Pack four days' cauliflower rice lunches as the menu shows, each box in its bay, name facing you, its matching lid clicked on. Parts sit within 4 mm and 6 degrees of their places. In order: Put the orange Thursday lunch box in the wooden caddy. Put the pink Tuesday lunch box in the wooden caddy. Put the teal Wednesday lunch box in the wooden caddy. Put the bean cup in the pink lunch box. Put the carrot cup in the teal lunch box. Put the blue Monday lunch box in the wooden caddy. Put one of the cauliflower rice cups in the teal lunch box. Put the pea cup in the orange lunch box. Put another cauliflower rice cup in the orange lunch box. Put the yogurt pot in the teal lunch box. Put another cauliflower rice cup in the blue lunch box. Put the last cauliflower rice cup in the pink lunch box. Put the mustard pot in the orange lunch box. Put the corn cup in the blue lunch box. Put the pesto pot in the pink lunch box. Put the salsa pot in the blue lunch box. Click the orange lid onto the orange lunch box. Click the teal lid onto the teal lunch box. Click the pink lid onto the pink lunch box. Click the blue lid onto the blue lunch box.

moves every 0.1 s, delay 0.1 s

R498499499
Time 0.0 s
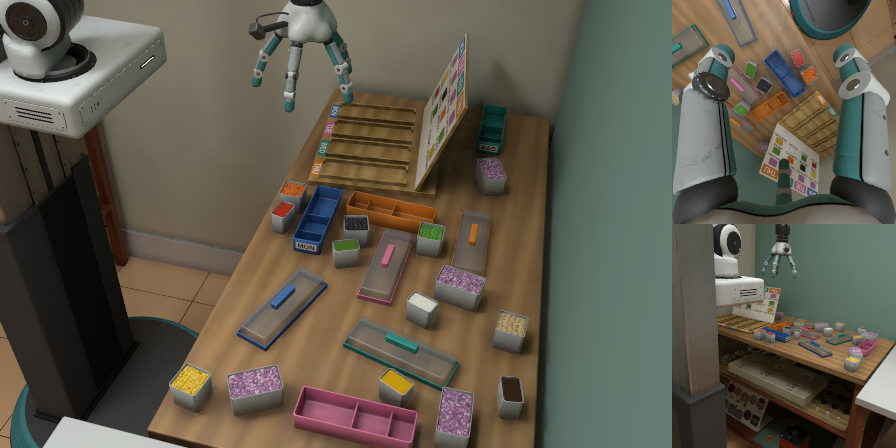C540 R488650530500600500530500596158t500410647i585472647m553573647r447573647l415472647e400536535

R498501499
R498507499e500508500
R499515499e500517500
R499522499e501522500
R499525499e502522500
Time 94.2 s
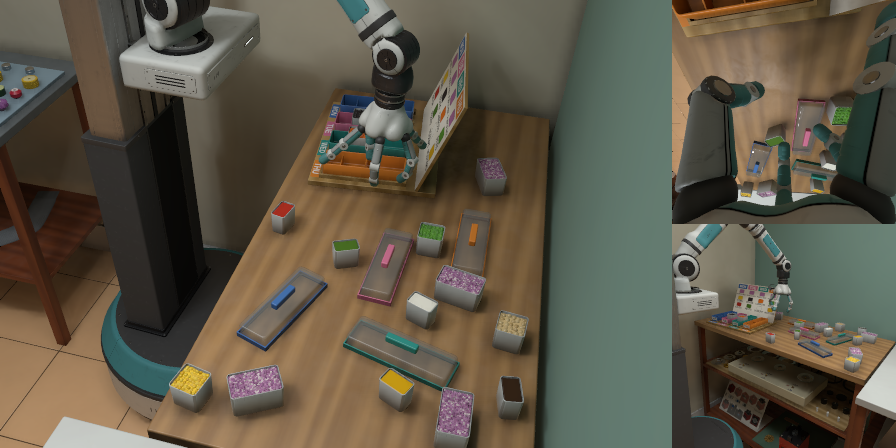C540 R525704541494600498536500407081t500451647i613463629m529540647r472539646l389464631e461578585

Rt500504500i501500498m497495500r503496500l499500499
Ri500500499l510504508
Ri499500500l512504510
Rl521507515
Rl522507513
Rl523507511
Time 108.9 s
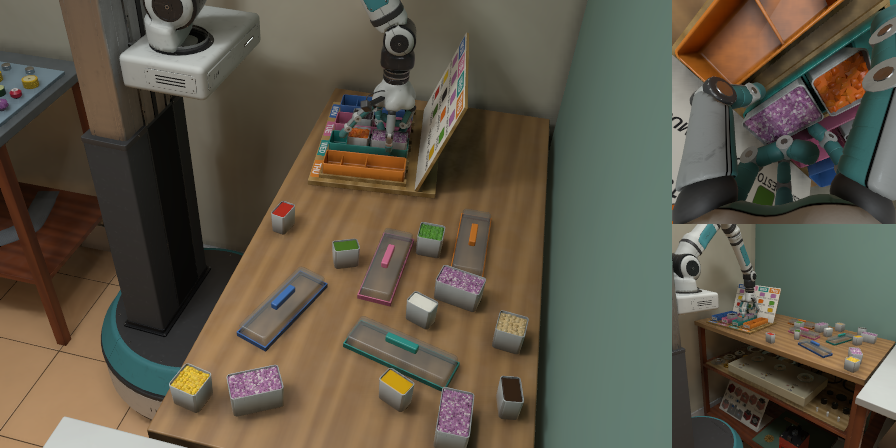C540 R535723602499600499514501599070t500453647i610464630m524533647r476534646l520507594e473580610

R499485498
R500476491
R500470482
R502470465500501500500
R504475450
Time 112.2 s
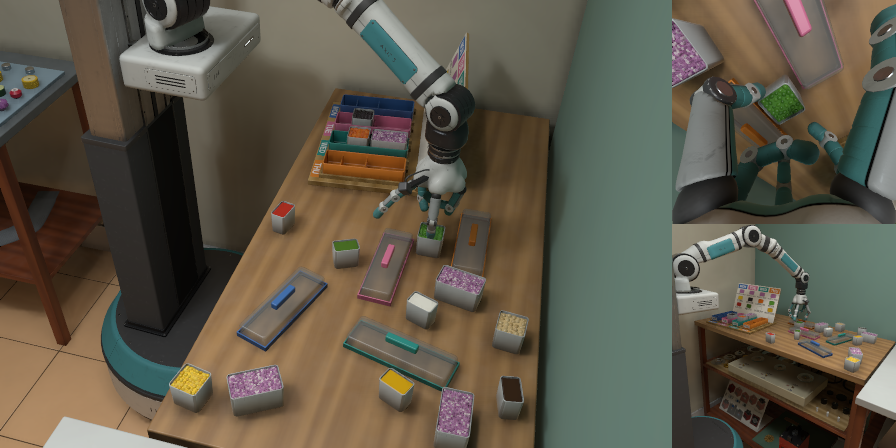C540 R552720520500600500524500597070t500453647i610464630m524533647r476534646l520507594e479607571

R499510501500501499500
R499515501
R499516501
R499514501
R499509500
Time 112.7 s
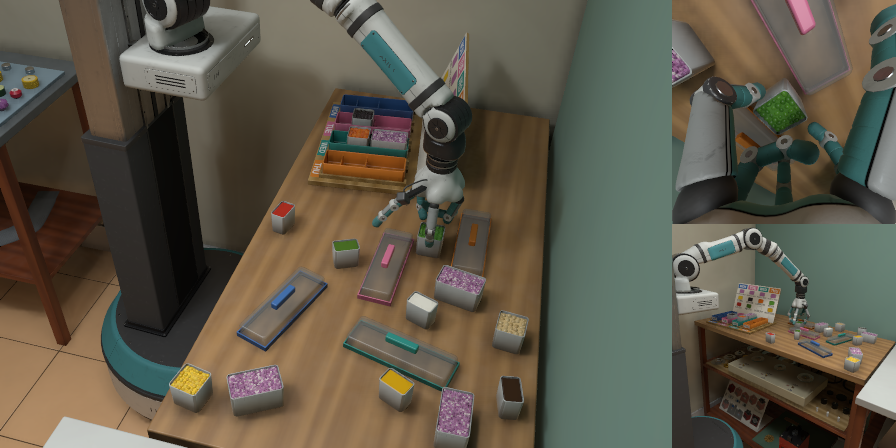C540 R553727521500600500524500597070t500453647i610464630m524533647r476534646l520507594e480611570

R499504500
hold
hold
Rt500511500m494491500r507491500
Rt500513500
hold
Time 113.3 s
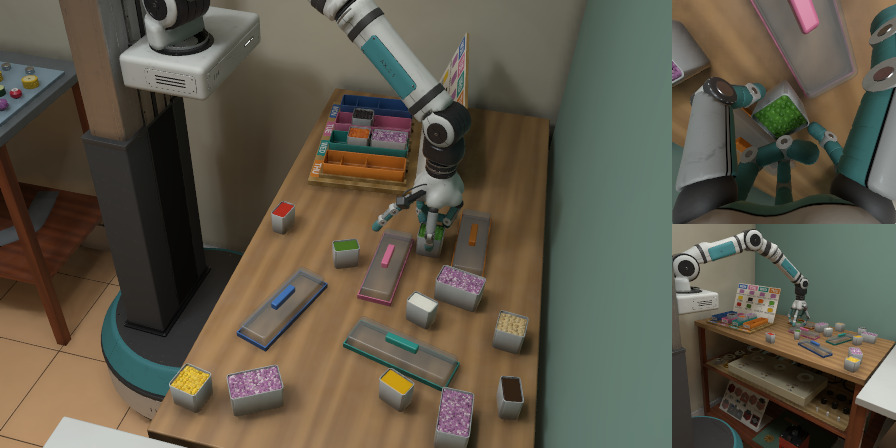C540 R553728521500600500524500597061t500458647i610464630m522530647r478530647l520507594e481611570

hold
Rt500506499m497496499r502496500
Rt500508498m496494498r503494499
Rt500511497m495492497r504492498
Rt500512496m494491496r505491497
Rt500513495m493490495r505490496
Rt500515493m493489494r505489494
hold
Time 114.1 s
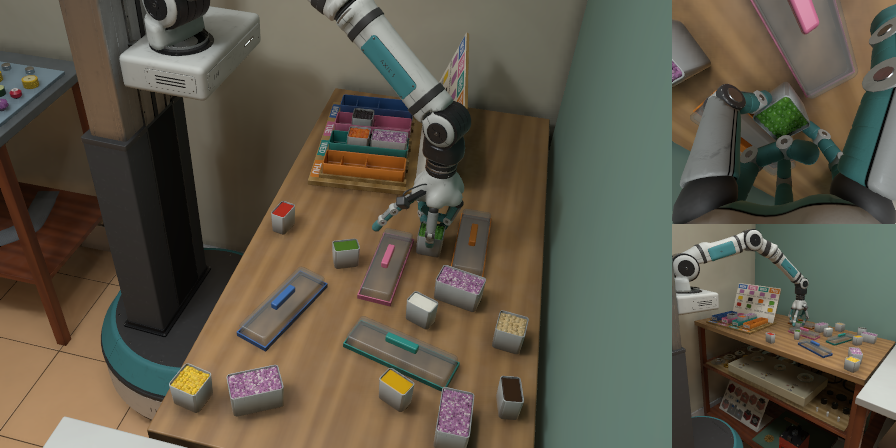C540 R553728521500600500524500597050t500464647i610464630m518526647r481526647l520507594e481611570

hold
R499492500t500502500m501498500r501499500
R498484502t500503500r502499500
R495472509t500505501m502496501r503498501
R491464519500499500500t500509499m500494500r503496500
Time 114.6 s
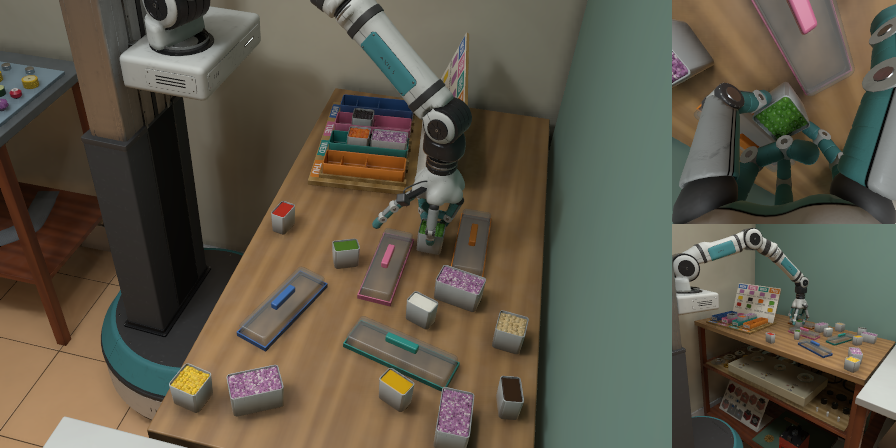C540 R552724521500600500524500597052t500463647i610464630m519526647r482527647l520507594e479606571

R484464534500498500500t500511498m499493499r503494499
R476470546500497500500t500512495m496492497r502491497
R471477552500497500500
R467483552500497501500
R465487552t500501499m498498498r499497498
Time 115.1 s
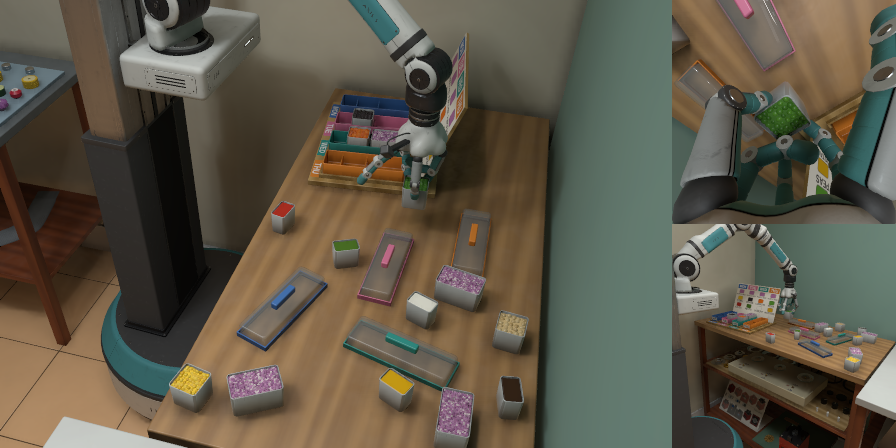C540 R541709543501600499520500598051t500464648i610464630m519526648r482527648l520507594e468583586

R464489552501498501500t500503498m497497497r499496497
R463491552501497500500t500504497m496495496r499494496
R463494550t500508496m496494496r500493496
R466501545500498500500t500510496m497493496r502493497
R470509539t500513496m498492498r504494499
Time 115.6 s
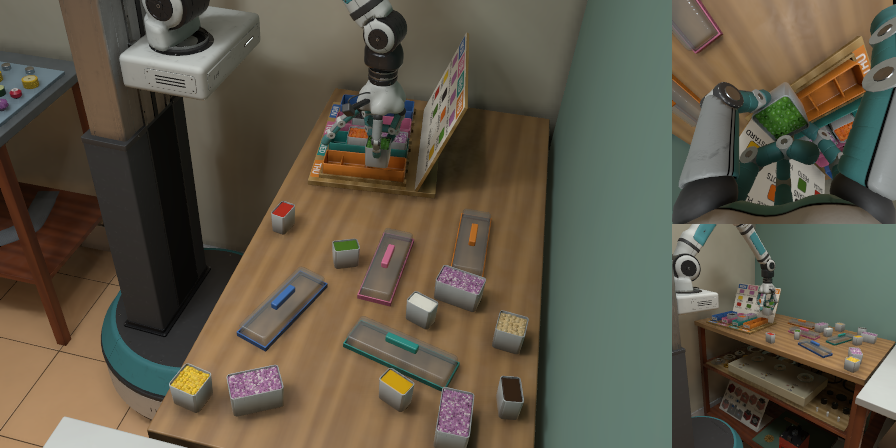C540 R522704571501600499517501599051t500462646i610464630m517526645r480524645l520507594e454569600

R477514529501499501500
R484516519
R491515509
R495511504
R498505501
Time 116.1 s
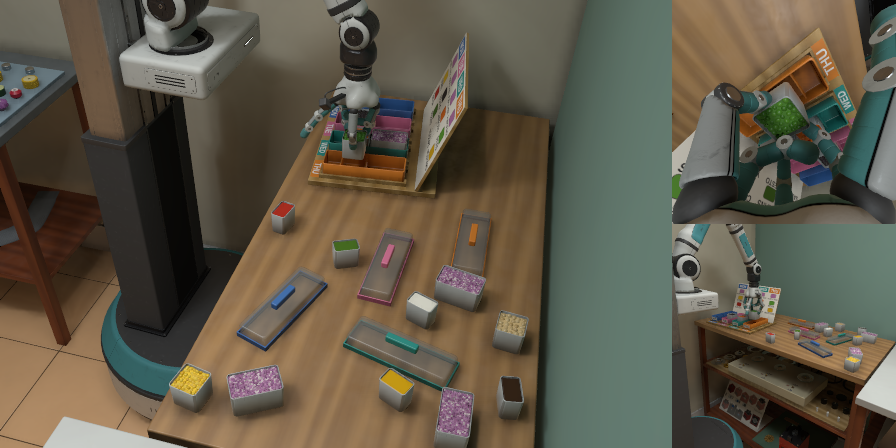C540 R513712582500600500515500599050t500464646i610464630m518526646r481526647l520507594e455568602

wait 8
R498499499
hold
R499499499
hold
hold
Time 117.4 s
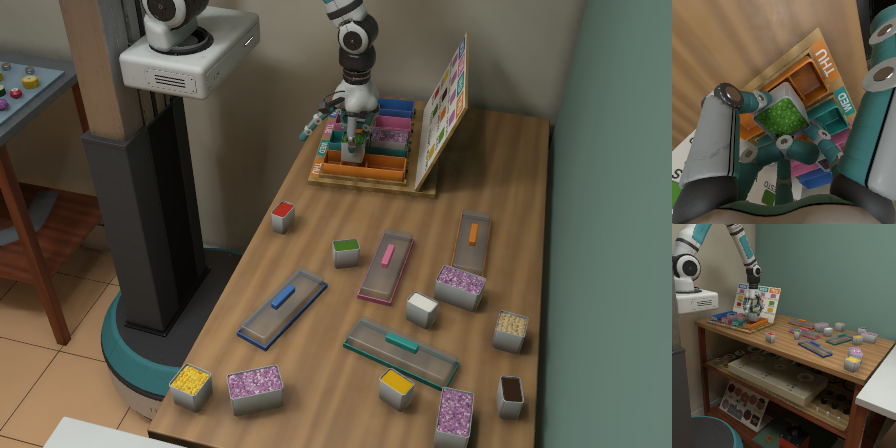C540 R513713582500600500515500599050t500464646i610464630m518526646r481526647l520507594e455569602

R500504500500499500500
R500508501
R500511500
R499512500
R499513499
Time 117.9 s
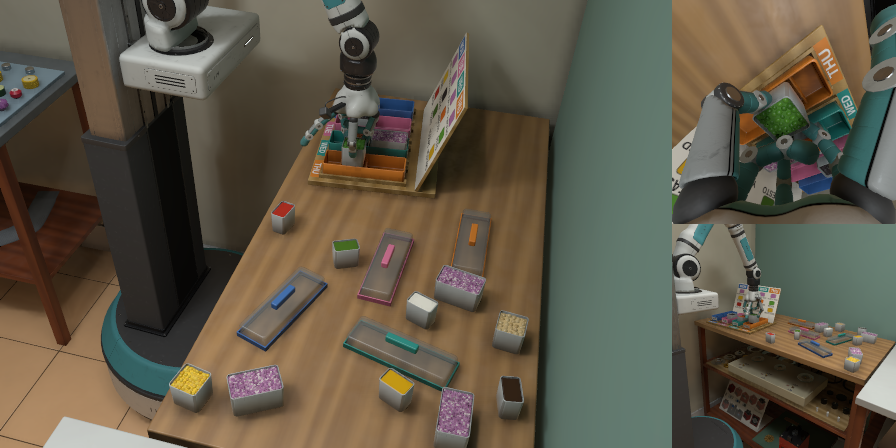C540 R513718583500600500514500599050t500464646i610464630m518526646r481526647l520507594e459571601

R499513500
R499511500
R498508500
R499504499
R499500499
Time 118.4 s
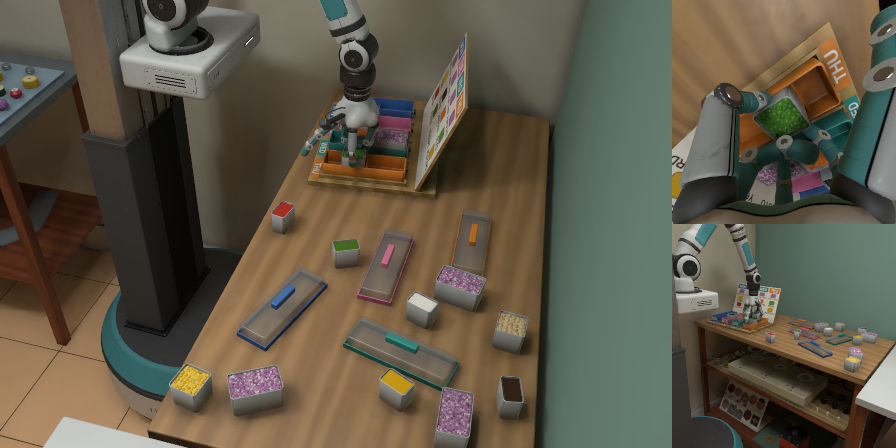C540 R513723583500600500514500599050t500464646i610464630m518526646r482526647l520507594e462574600

Rt500503500m500497500r501498500
Rt500505501m500496501r501497500
Rt500493500m507507500r494508500
Rt500487499m509510499r492510499
Rt500482496m507508497r493508497
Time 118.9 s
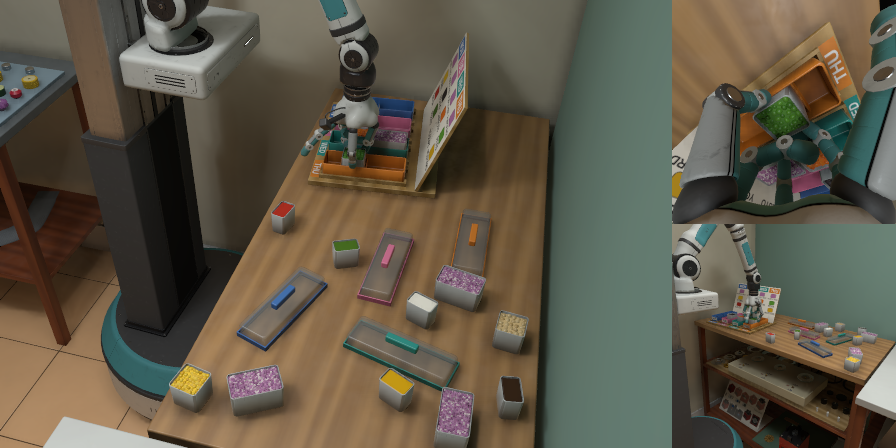C540 R513723583500600500514500599062t500458647i610464630m522530647r478531647l520507594e462574600

R499500500t500492498m506509497r495507499
Rt500502500m502504500r499502501
Rt500507502m500501502
Rm499498502r501498501
Rt500503501
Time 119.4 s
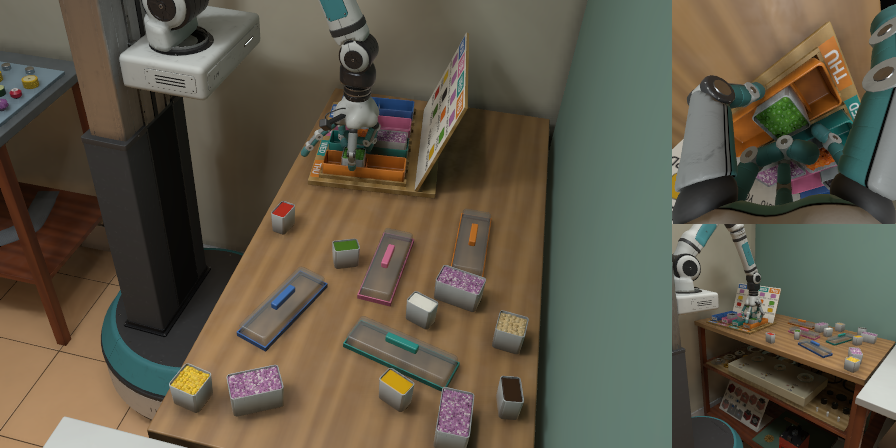C540 R513723583500600500514500599074t500454647i610464630m526536646r474536647l520507594e463574600

Rm499498500
Rt500501500
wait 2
R499492499
R498484499
R497476497500499500500
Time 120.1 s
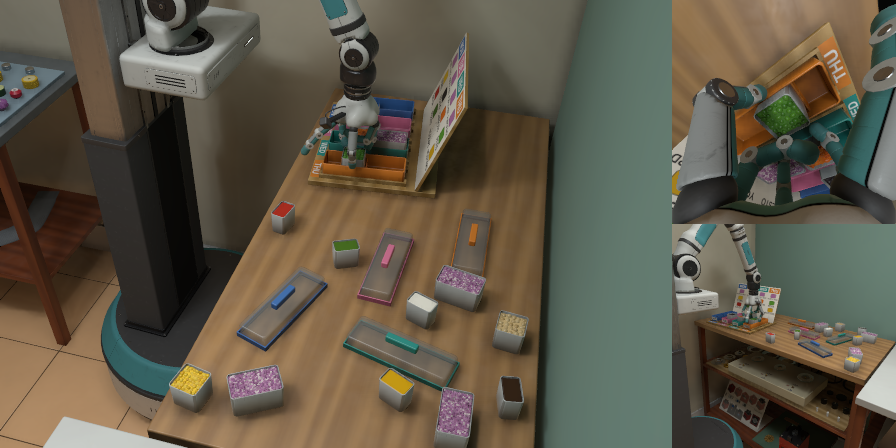C540 R513720583500600500514500599071t500455647i610464630m525535646r475535647l520507594e460572600

R497473495500498500500
R498477494500498500500
R498485495
R499493497500499500500
hold
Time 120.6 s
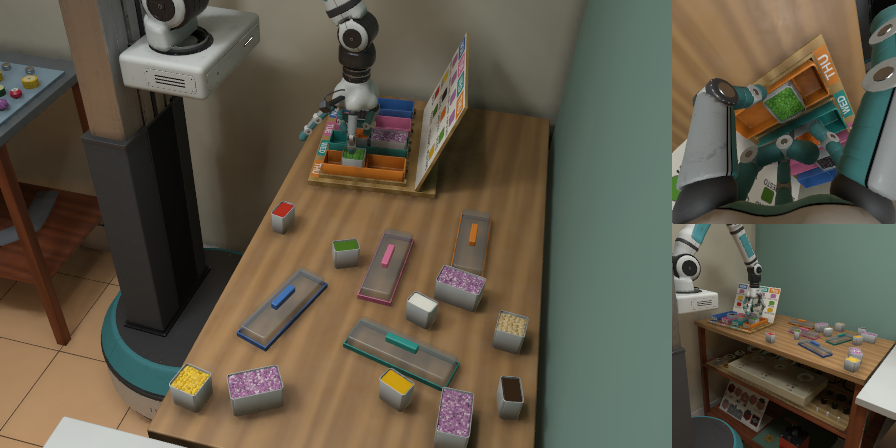C540 R513711581500600500512500599071t500455647i610464630m525535646r475535647l520507594e453568602

hold
B500498500
B500493500
B501485500
B501476500
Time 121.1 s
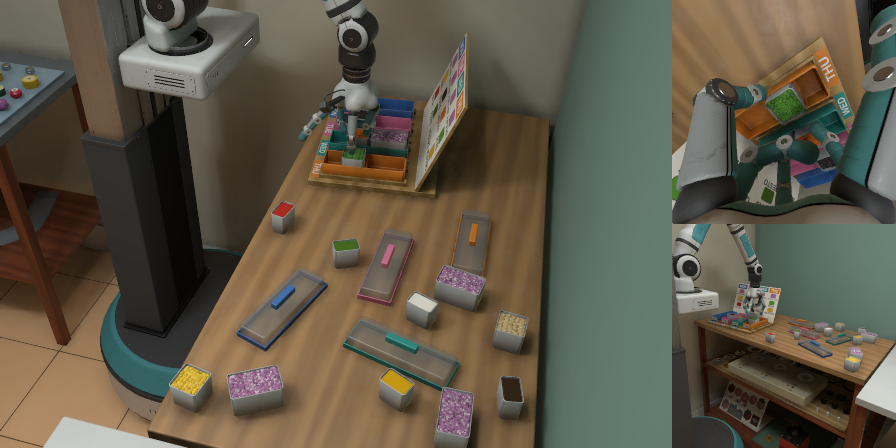C540 R512711578500600499511501599071t500455647i610464630m525535646r475535647l520507594e452568599

B501467500
R498499498 B502460500
B502454500
B502448500
B503443499
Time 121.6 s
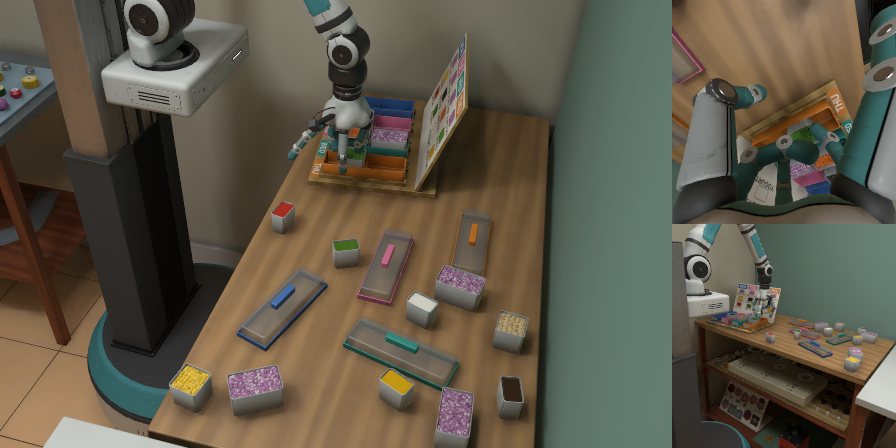C540 R505711553500600500511500599071t500455647i610464630m525535646r475535647l520507594e447568577

B503438499
B503435500
B503432500
B503430500
B503429500
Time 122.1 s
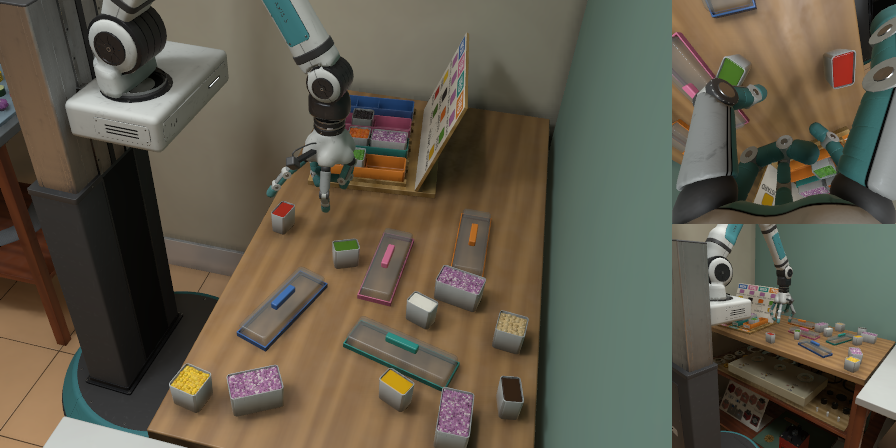C540 R497711521500600500512500599071t500455647i610464630m525535646r475535647l520507594e438568542

B503429500
B503430499
B503432499
B503436500
B502440500
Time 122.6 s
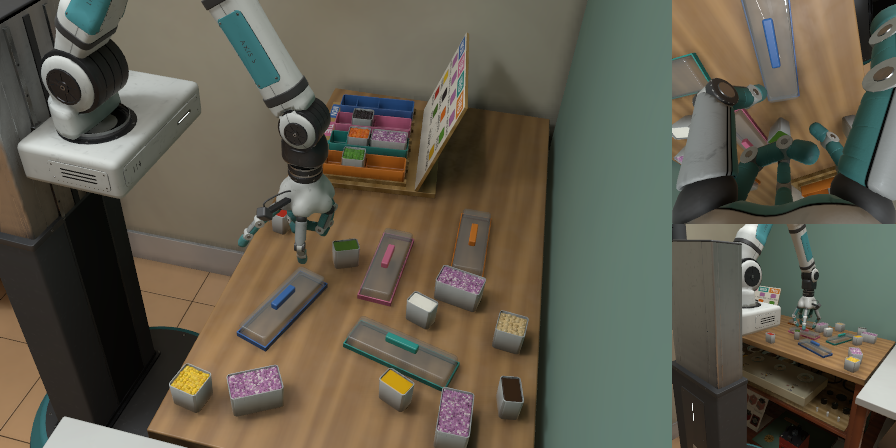C540 R487711484500600500512500599071t500455647i610464630m525535646r475535647l520507594e428568506

B502445500
B502450500
B502456500
B502463500
B501471500
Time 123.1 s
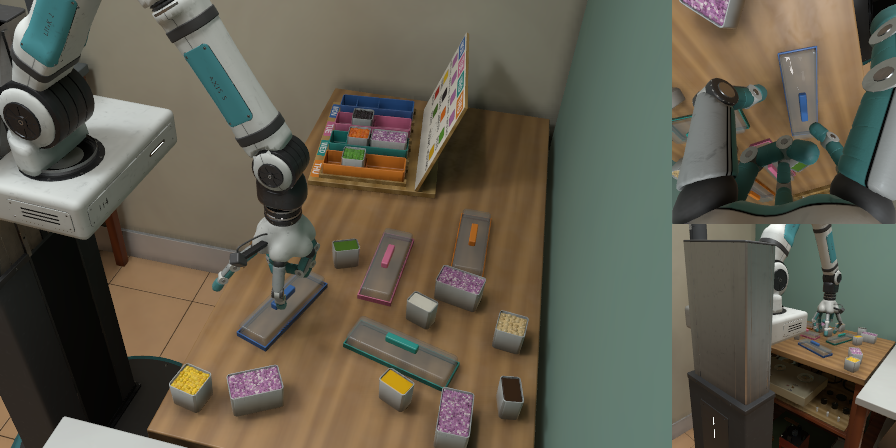C540 R480711459500600500512500599071t500455647i610464630m525535646r475535647l520507594e421568481

B501479500
B501487499
B500494500
hold
hold
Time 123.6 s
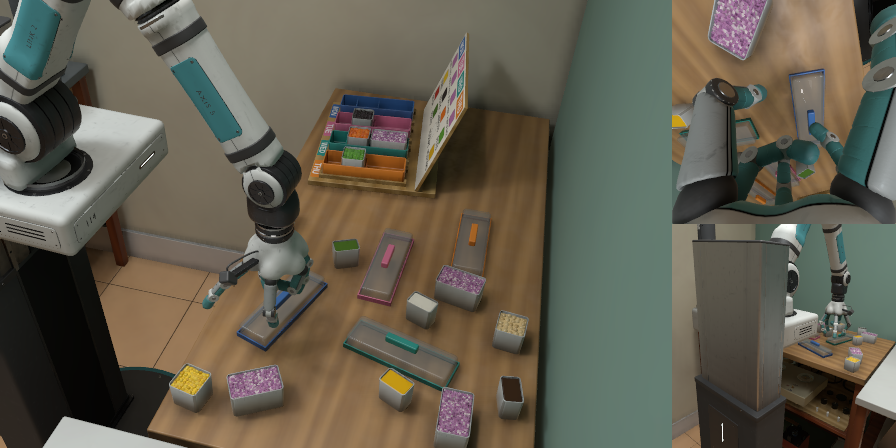C540 R479711453500600500512500599071t500455647i610464630m525535646r475535647l520507594e419568475

hold
hold
hold
R497499495500498500500
R495499489500496500500
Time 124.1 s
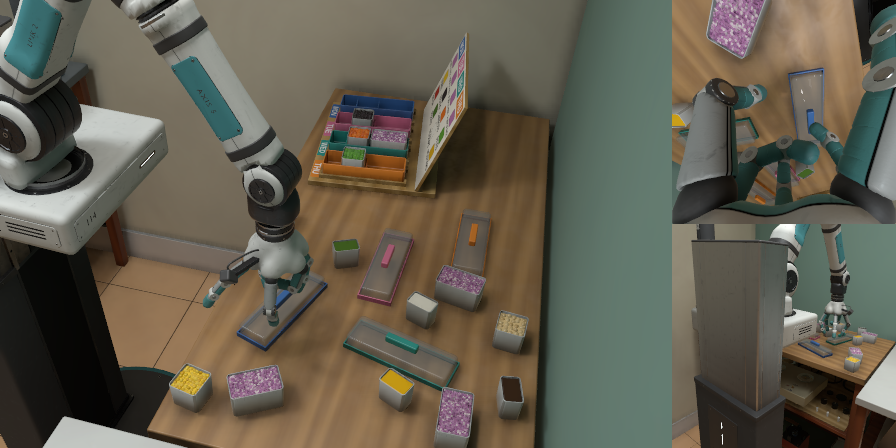C540 R478711452500600500510500600071t500455647i610464630m525535646r475535647l520507594e419568475

R493498479500493500500
R490498470500489500500
R488498462500486500500
R487500458500484500500
R488506460500485500500
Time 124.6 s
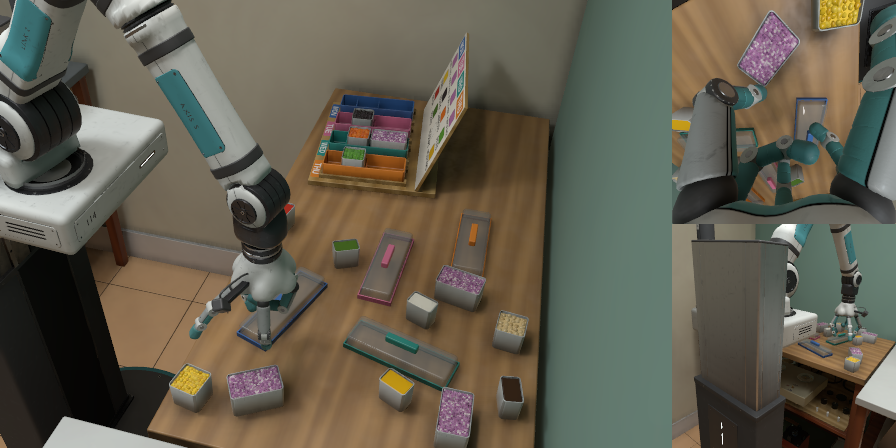C540 R474710436500600500489500599071t500455647i610464630m525535646r475535647l520507594e418569467

R490511466500487500500
R492515476500491500500
R495516485499494500500
R496514493499497500500
R498509497
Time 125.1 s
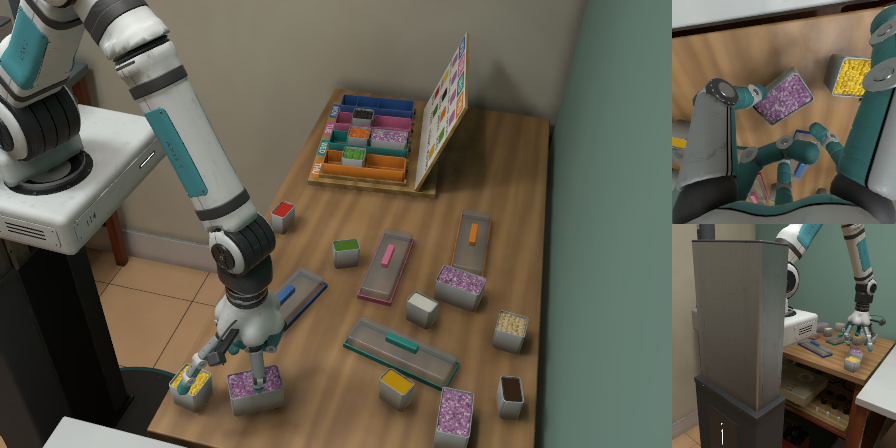C540 R470718424500600501474499596071t500455647i610464630m525535646r475535647l520507594e421573459

R499504499
hold
hold
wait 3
R500499501
hold
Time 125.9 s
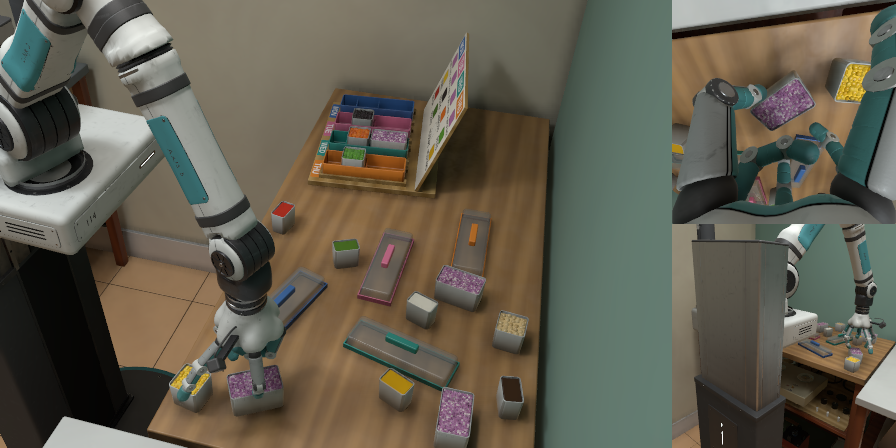C540 R470719424500600500474500596071t500455647i610464630m525535646r475535647l520507594e422574459

hold
hold
R499505501500499500500
R499511503
R499515503500499500500
R499516502
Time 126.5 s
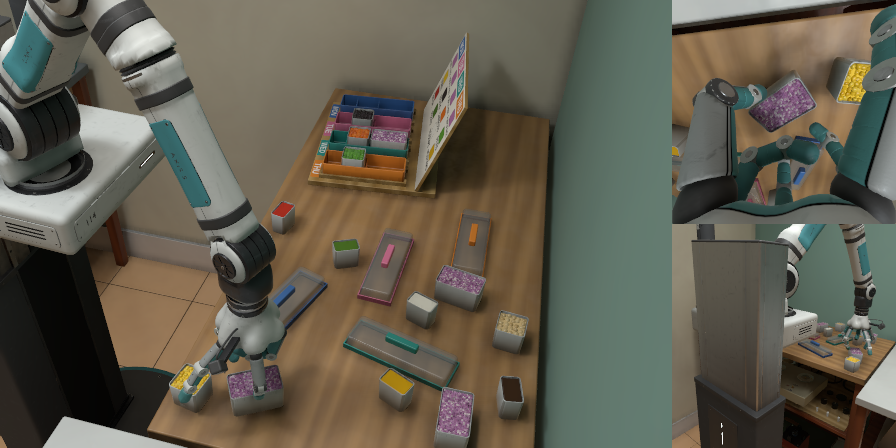C540 R471723425500600500473500596071t500455647i610464630m525535646r475535647l520507594e425576457

R499514501
R499509500
R499504500
hold
hold
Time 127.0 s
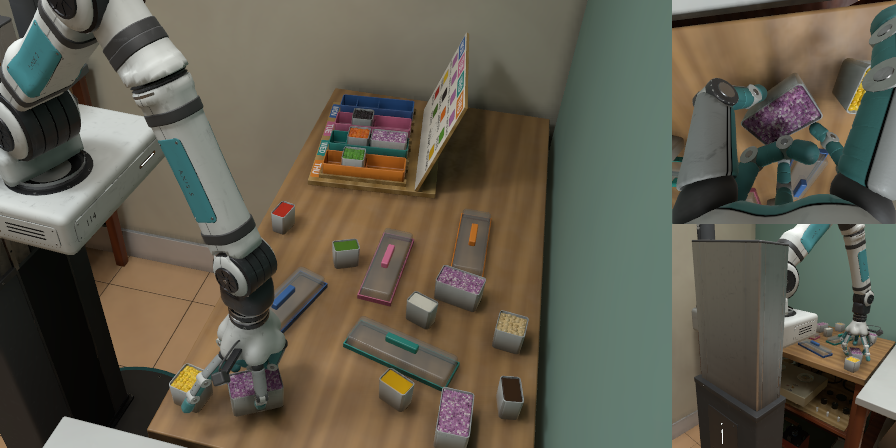C540 R471728425500600500472500596071t500455647i610464630m525535646r475535647l520507594e427579456

Rt500510500m494492500r506492500
Rm493490500r507490500
hold
Rt500505500m496495500
Rt500506499m496495500r504495499
Rt500508498m494493499r506493498
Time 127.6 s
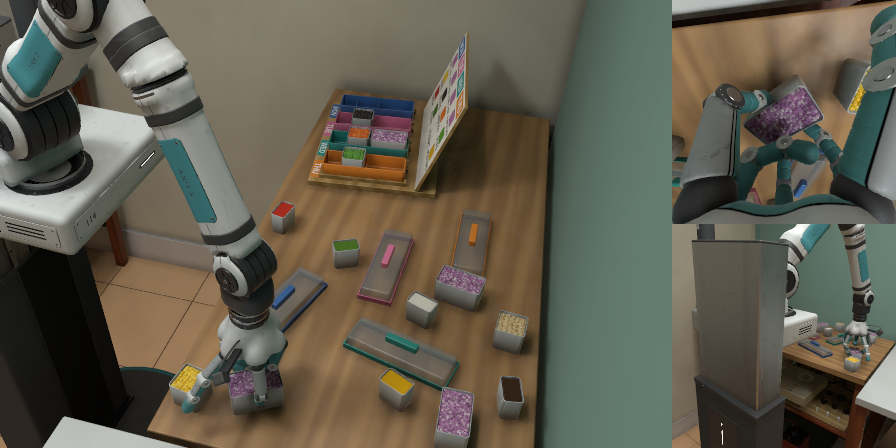C540 R471728425500600500472500596053t500463648i610464630m519527647r480527647l520507594e427579456

Rt500510496m493491498r507491497
R499500500t500511496m493490497r508489496
Rt500512494m494489495r507488495
Rt500514494m495489494r507488494
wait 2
R499492500
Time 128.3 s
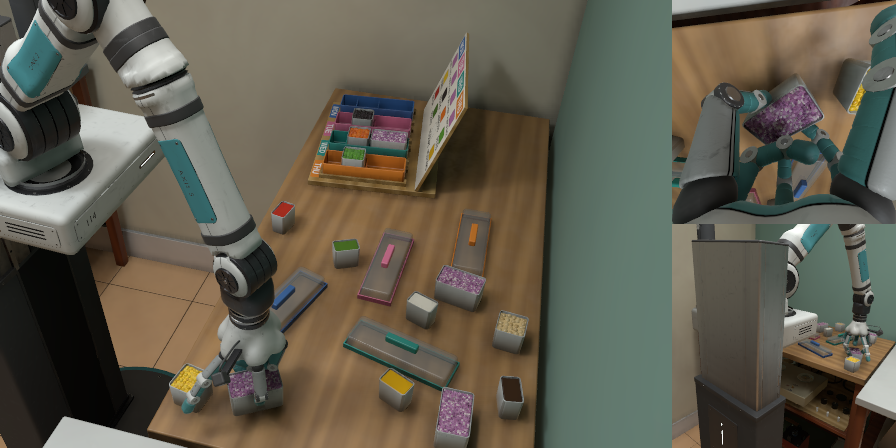C540 R471729425500600500472500596049t500463647i610464630m517524647r483525647l520507594e427579456

R500484503
R505476516500501499500
R511471531500502500500
R516472545500504500500
R520477554500505500500
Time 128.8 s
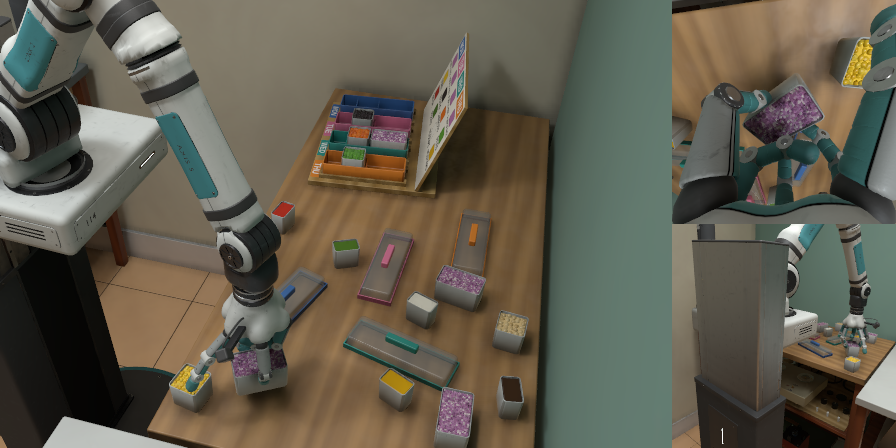C540 R475717437500600500476500597049t500463647i610464630m517524647r483525647l520507594e422571466

R521482559500505500500
R522484559501504500500
R522486559501504500500
R523488560501505500500
R523490560501505500500
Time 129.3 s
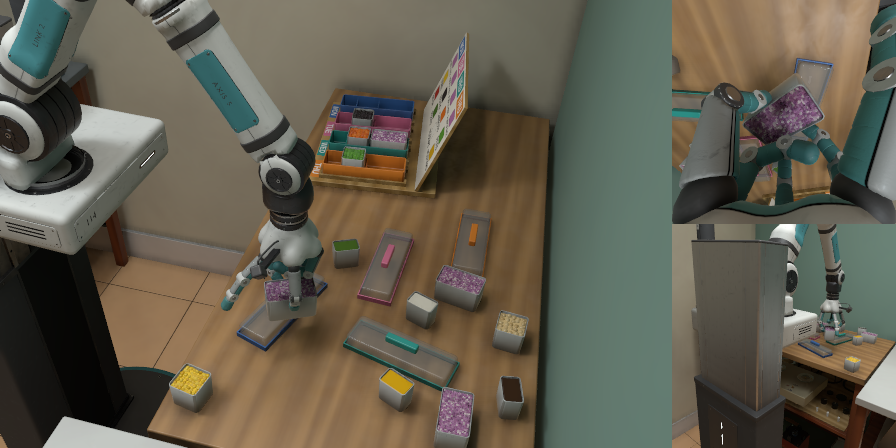C540 R486709466500600499483501599049t500463647i610464630m517524647r483525647l520507594e422568482

R523491560501505500500
R522491560501505499500
R523491560501505499500
R523491560501505500500
R523491560501505500500
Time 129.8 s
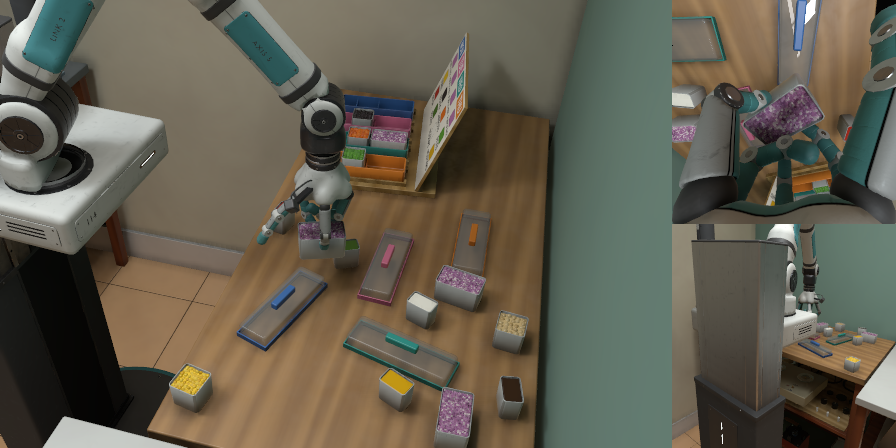C540 R499705499500600499493501600049t500463647i610464630m517524647r483525647l520507594e427571494

R522491559501505500500
R522490559501505499500
R522491560501505499500
R522493560501505500500
R523495560501505500500
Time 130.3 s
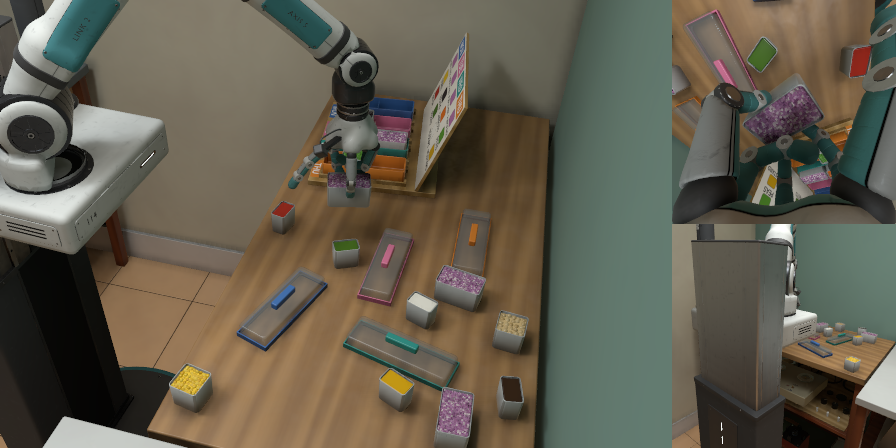C540 R513700535500600500504501600049t500463647i610464630m517524647r483525647l520507594e434578508

R523496560501505499500
R522498560501505499500
R521501559501504500500
R520505554500504500500
R518508548500504499500
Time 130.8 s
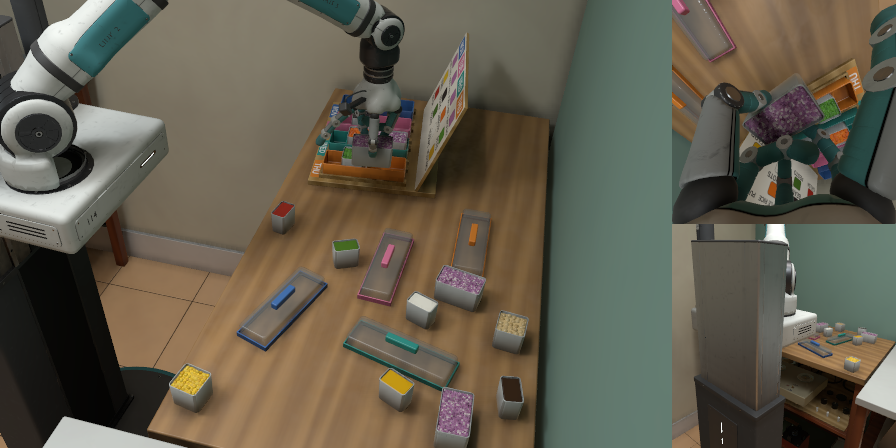C540 R525700565499600500511500599049t500463647i610464630m517524647r483525647l520507594e444595524

R514512537501503499500
R509514525501502499500
R504513512
R501510504
R500505501
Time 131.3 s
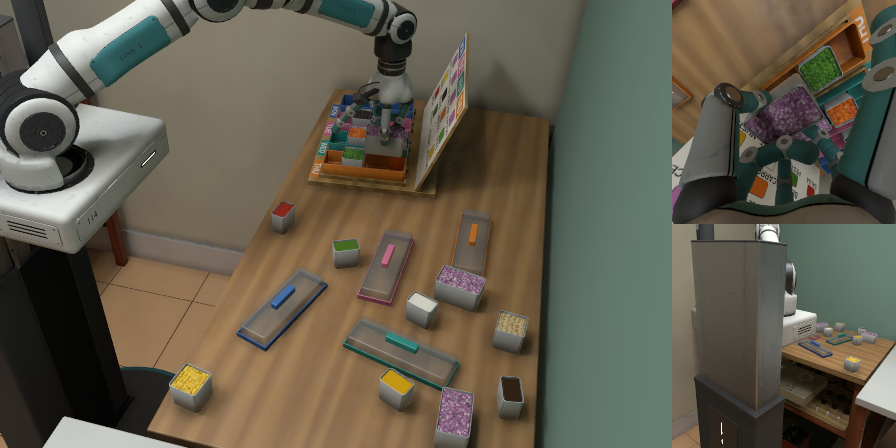C540 R531708580500600499516501599049t500463647i610464630m517524647r483525647l520507594e449608531

hold
hold
R498498499
hold
hold
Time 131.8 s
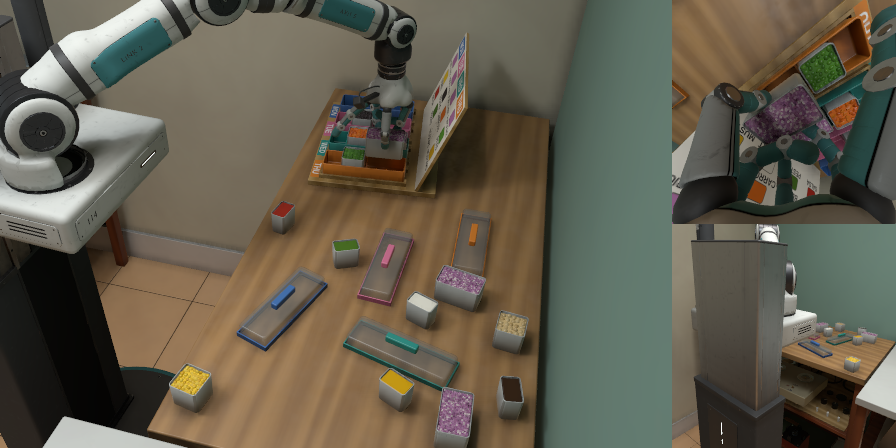C540 R531709580500600500516500599049t500463647i610464630m517524647r483525647l520507594e449609531

hold
hold
hold
R498498498
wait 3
R501502499500502500500
R502507499
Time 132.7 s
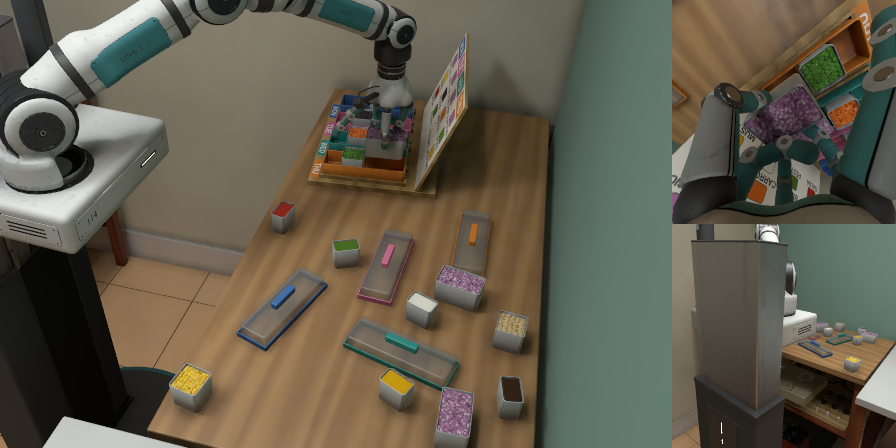C540 R531709580500600500517500599049t500463647i610464630m517524647r483525647l520507594e449609531

R501514499
R500517499
R499516499
R499513499
R498513499
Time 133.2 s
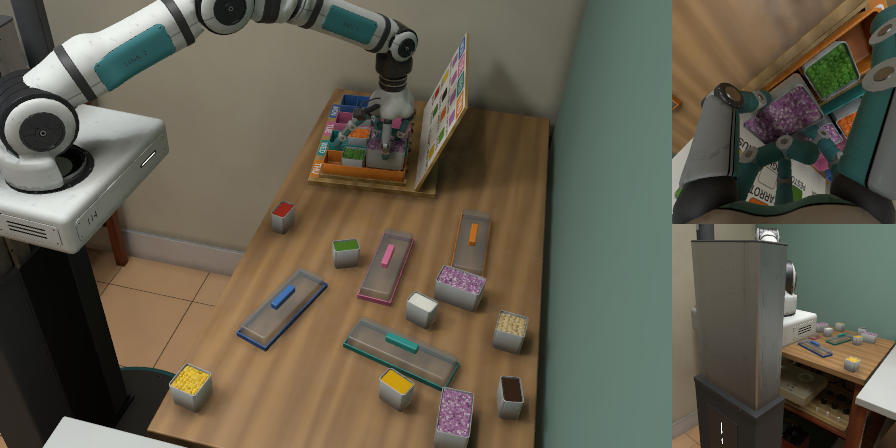C540 R532717580500600500517500598049t500463647i610464630m517524647r483525647l520507594e451614532

R498512499
R499510500
R499507499
R498503499
hold
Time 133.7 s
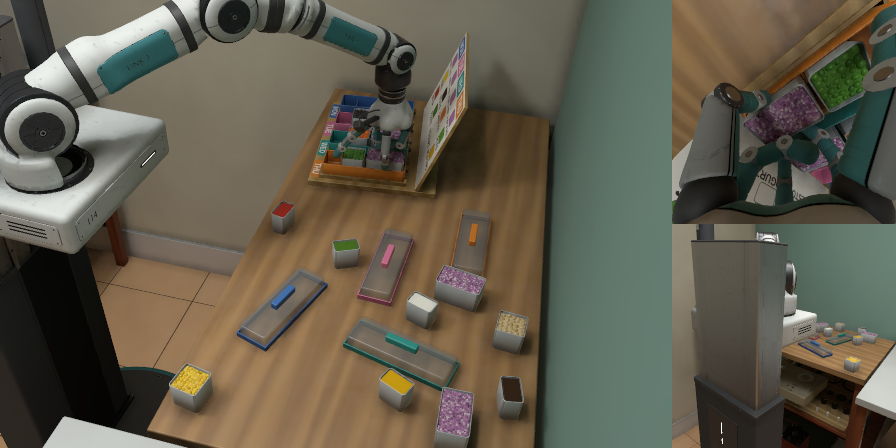C540 R532723580500600500517500598049t500463647i610464630m517524646r483525647l520507594e452617532

hold
R499499499500501500500t500474500m508511500r492511500
Rt500470499m507509499r493509499
Rt500469498m506509498r494509498
Rt500485498m506509499r493510499
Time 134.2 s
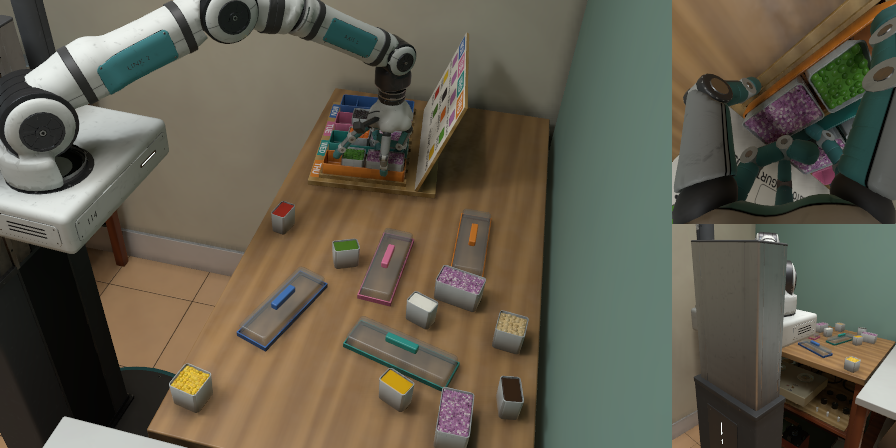C540 R532723580500600500518500598079t500436646i610464630m523532645r478532645l520507594e452617532

Rt500501500m502503501r497503501
Rt500508501m500500502r499500502
Rt500508501r501497501
Rt500505501
Rr501498500
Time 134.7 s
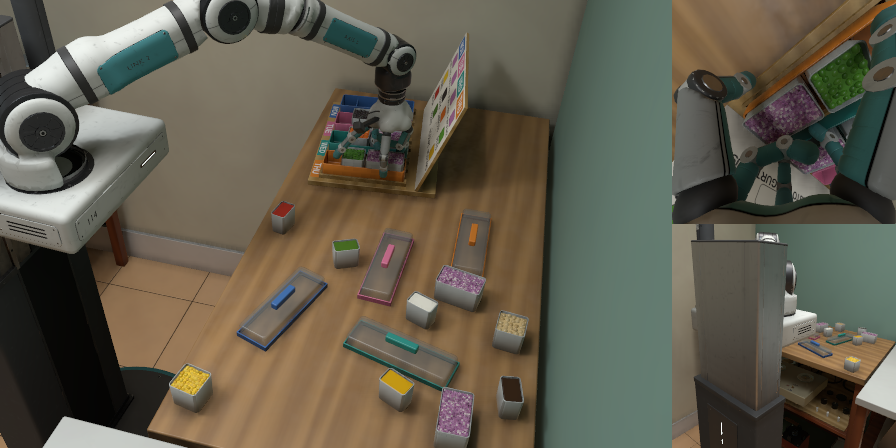C540 R532723580500600500518500598080t500440647i610464630m524534647r476534646l520507594e452617532

hold
hold
R498491500
R498483498500499500500
R499474490500497500500
R500470479500494500500
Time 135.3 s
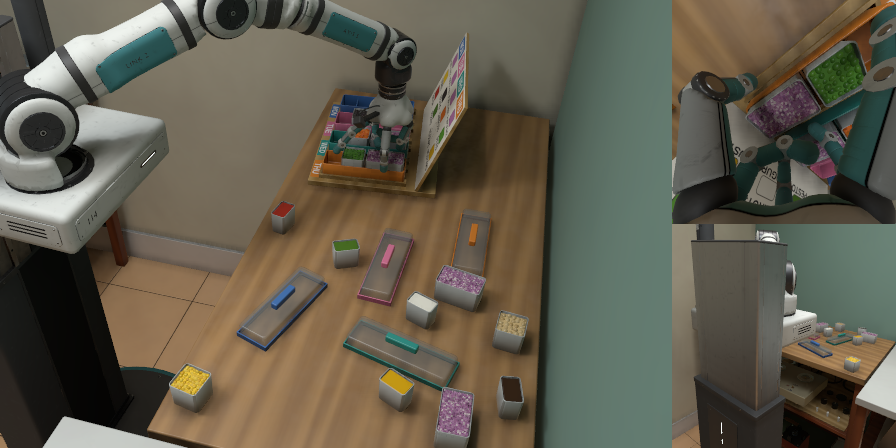C540 R532717578500600500516500599078t500440647i610464630m524534647r476533646l520507594e451613531

R502470463501490500500
R502477450500486500500
R503484443500483500500
R503489442500483500500
R503494441500483500500
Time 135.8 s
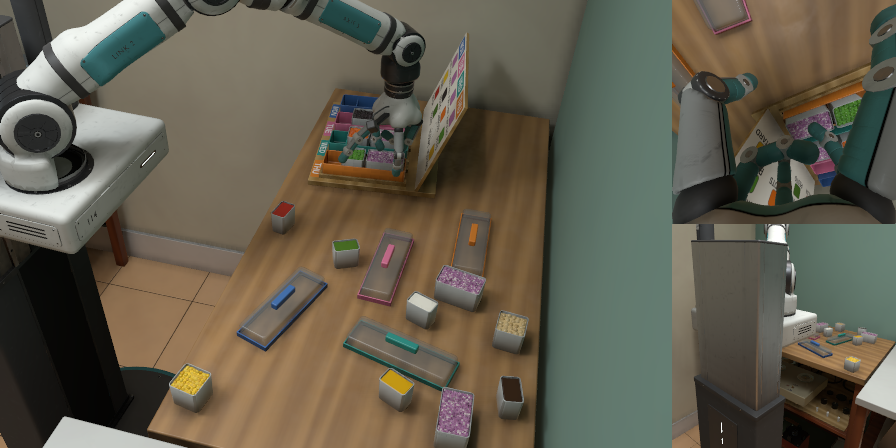C540 R534707553500600501490499600078t500440647i610464630m524534647r476533646l520507594e449598517

R502497441499482500500
R503500441499482500500
R503500441499483500500
R503499441500483500500
R503498441500483500500
